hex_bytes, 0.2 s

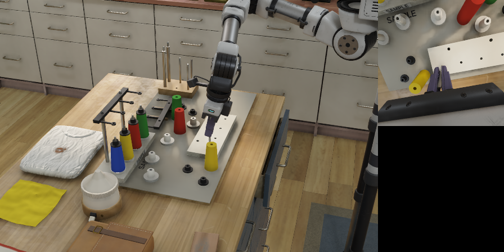R 51 808 1287, -18 98 6, 29 -1 96, 5. Base. Camera 897, -1 52 85, 100 1 0

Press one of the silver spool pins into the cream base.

7E97FE87D800800800FF5800800800
